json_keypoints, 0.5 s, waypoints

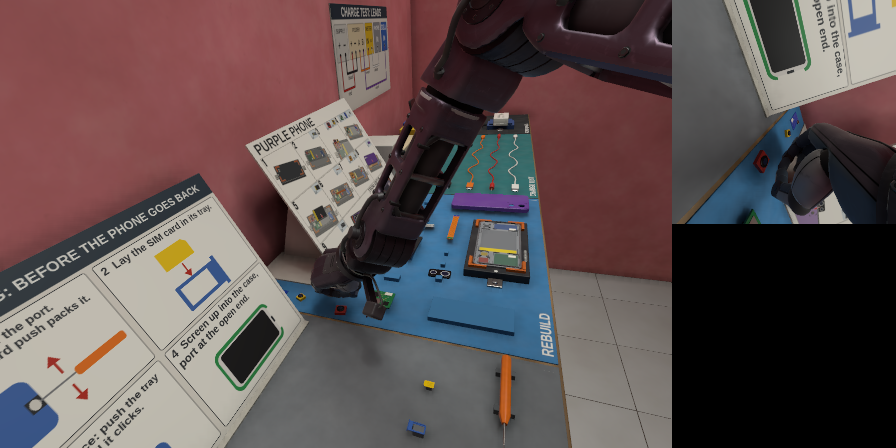R 208 -670 819, -28 -42 -86, 83 -56 0, 0, tips 15 33 91, 17 42 91, 5 37 58, -9 35 51, -18 34 47. Base. Camera 309 -186 1201, -19 -87 -45, -95 27 -12
{"arm": {"points": [242.1, -619.5, 923.2, 200.2, -664.0, 819.5, 216.7, -675.2, 819.5], "thumb": [14.6, 32.8, 90.7], "index": [16.6, 41.6, 91.4], "middle": [5.3, 36.6, 57.8], "ring": [-8.8, 34.6, 51.2], "little": [-18.0, 33.6, 46.7]}, "base": [0.0, 0.0, 0.000]}

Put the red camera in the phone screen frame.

{"arm": {"points": [226.4, -643.8, 939.0, 203.5, -646.4, 820.0, 231.8, -665.9, 819.9], "thumb": [14.5, 19.6, 90.3], "index": [14.4, 59.0, 91.0], "middle": [5.3, 36.6, 61.8], "ring": [-8.0, 33.7, 55.8], "little": [-18.2, 33.6, 49.7]}, "base": [-0.2, -0.2, 0.000]}
